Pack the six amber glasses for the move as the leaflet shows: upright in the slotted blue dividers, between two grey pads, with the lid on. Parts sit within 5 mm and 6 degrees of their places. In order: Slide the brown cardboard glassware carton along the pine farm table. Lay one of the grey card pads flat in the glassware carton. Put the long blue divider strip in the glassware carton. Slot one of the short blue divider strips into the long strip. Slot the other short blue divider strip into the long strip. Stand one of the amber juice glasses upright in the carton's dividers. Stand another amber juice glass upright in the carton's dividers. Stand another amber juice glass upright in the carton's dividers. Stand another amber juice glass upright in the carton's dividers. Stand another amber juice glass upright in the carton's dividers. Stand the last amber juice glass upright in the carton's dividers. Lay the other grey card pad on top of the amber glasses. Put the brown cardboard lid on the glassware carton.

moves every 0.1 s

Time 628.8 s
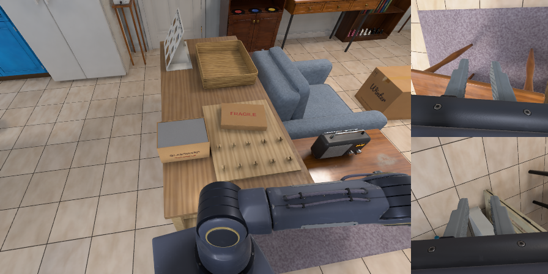C552 R689686225537593501593463502028e614582193 L687686300537593501407537497028e594599287 E576552

B511475565
B512474569
B513472575
B513472576
B513472576
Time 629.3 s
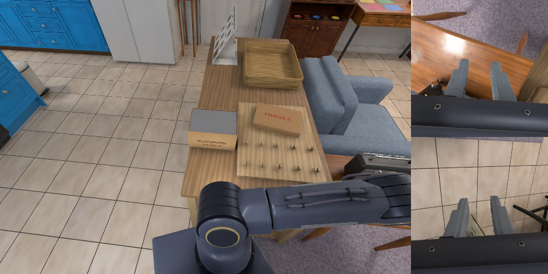C552 R689686225537593501593463502028e614582194 L687686300537593501407537497028e594599288 E576552

B513472576
B512473572
B511475567
B510477561
B510479557
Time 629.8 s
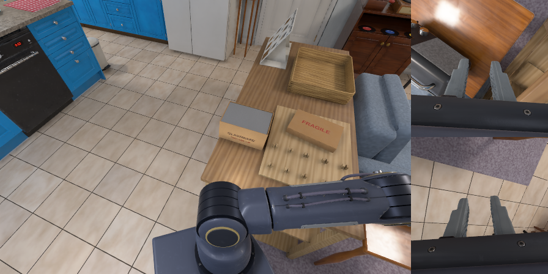C552 R689686225537593501593463502028e614582194 L687686300537593501407537497028e594599288 E576552

B508483547
B506487536
L498498501 B504490525
B502494515
B501498507
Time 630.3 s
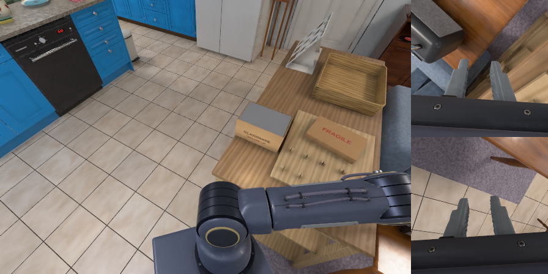C552 R689686225537593501593463502028e614582194 L687686300537593501407537497028e594599288 E576552

B503499509
B508498518
B513496530
B516495540
B520495550
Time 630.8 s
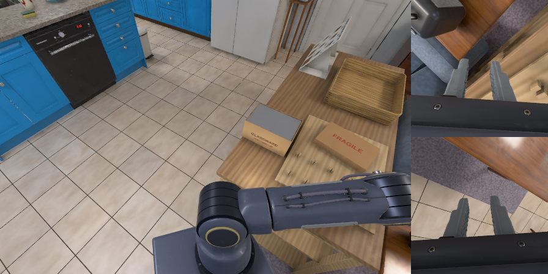C552 R689686225537593502593463502028e614582194 L687686300537593502407537497028e594599288 E576552

B524495558
B527494565
B530493572
B530493573
B531493575
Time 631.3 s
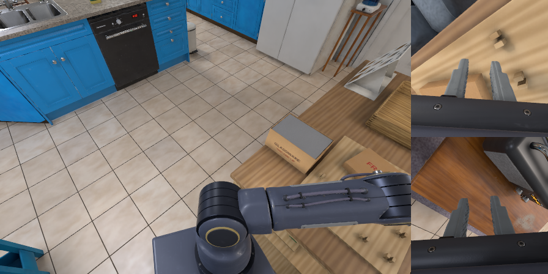C552 R689687225537593501593463502028e614582194 L687687300537593501407537497028e594599288 E576552

R498498500 B532493578
B531493577
B530493574
B528493569
B526493563
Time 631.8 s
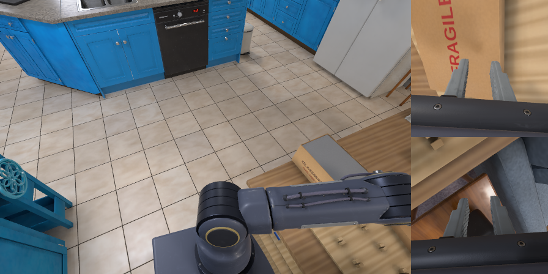C552 R689686225537593501593463502028e614582193 L687686300537593501407537497028e594599288 E576552

B523494554
B519495547
B514497536
B511498526
B507498515
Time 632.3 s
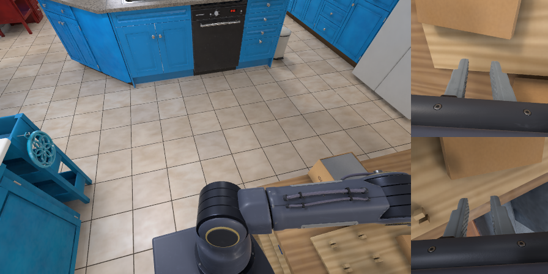C552 R689686225537593501593463502028e614582193 L687686300537593501407537497028e594598287 E576552

hold
hold
hold
hold
hold
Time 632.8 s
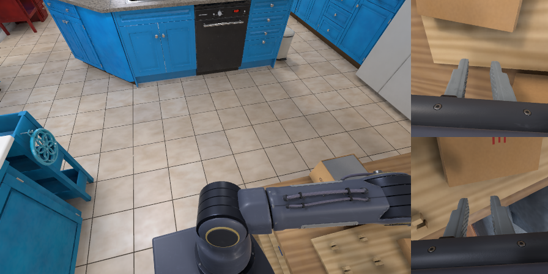C552 R689686225537593501593463502028e614582193 L687686300537593501407537497028e594599288 E576552

hold
hold
E496500
E478500
E449499
E416497
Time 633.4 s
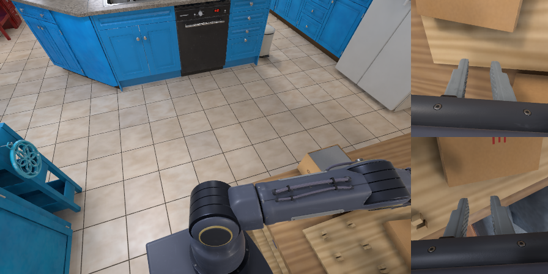C552 R688686249537593506592463514028e618582208 L677686323537593506408537485028e586599299 E568552

E386496
E365496
E355495
E356495
E368496
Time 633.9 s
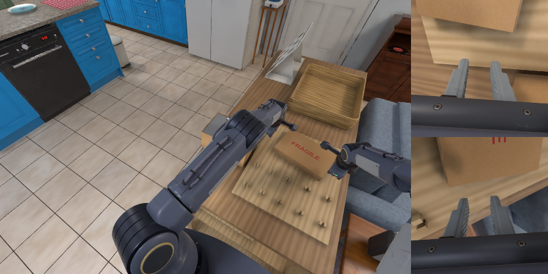C550 R629687367523593529558463572028e604582290 L571687415523593529442537428028e520599336 E526550

E391497
E424498
hold
hold
hold
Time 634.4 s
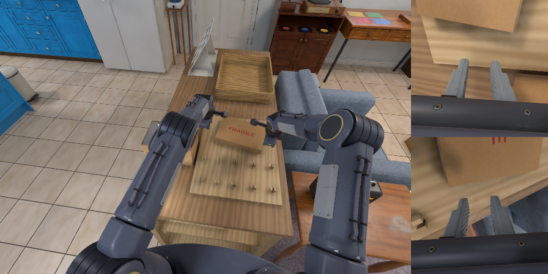C550 R577687401512593535532463587028e580583320 L507687426512593535469537413028e485599335 E507550

hold
hold
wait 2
R501511499 L507509497
R503523499 L514520495500501500500
R503530500 L515529495
